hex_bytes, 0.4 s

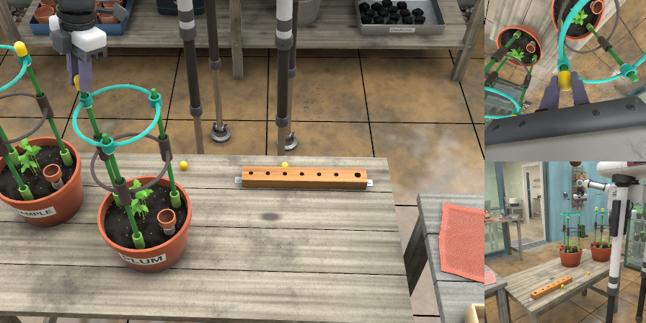R -337 690 802, -17 97 -20, 76 0 -65, 21. Base. Camera 1218, -2 76 65, 100 3 0

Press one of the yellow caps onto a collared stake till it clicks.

83F7FA8FC800800800E95800800800
